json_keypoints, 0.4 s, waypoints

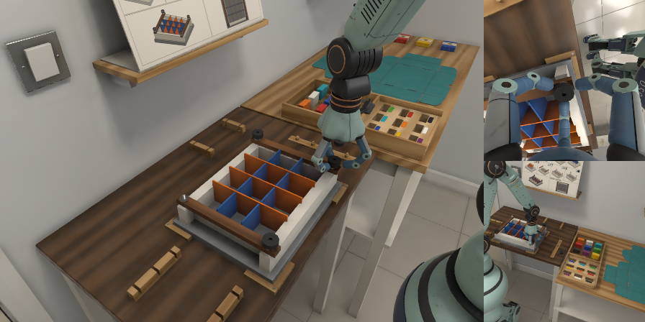R 287 -165 83, 0 -1 -100, -68 74 -1, 37, tips 0 -27 132, 23 13 132, -23 13 133. Base. Camera 115 436 554, 46 -65 -61, -82 -57 -2
{"arm": {"points": [287.4, -163.9, 202.5, 306.4, -186.3, 82.8, 267.8, -144.3, 82.4], "thumb": [0.0, -26.7, 132.0], "index": [22.8, 13.1, 132.3], "middle": [-23.0, 13.3, 132.7]}, "base": [0.0, 0.0, 0.000]}

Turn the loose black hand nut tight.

{"arm": {"points": [287.2, -164.0, 202.6, 304.5, -184.3, 82.7, 269.4, -146.2, 82.5], "thumb": [0.0, -21.7, 132.0], "index": [18.8, 11.1, 132.3], "middle": [-19.0, 10.3, 132.7]}, "base": [0.1, 0.0, 0.000]}
